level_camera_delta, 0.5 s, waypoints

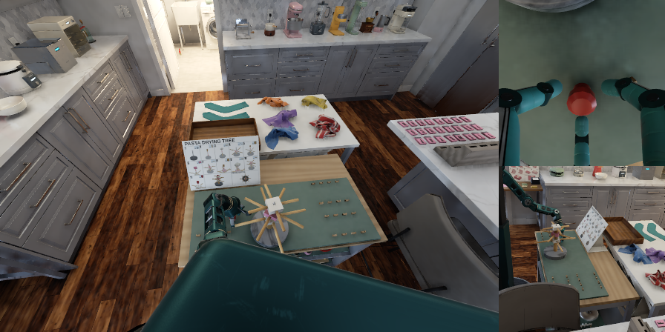R -86 889 402, 0 100 1, -80 1 -60, 54, tips 0 -35 152, 31 18 153, -31 18 153. Base. Head -75 50. Camera 935, 0 77 64, 100 0 0

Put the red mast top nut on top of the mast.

R500500500500500500486t500508500i493496500m507496500 B500500500
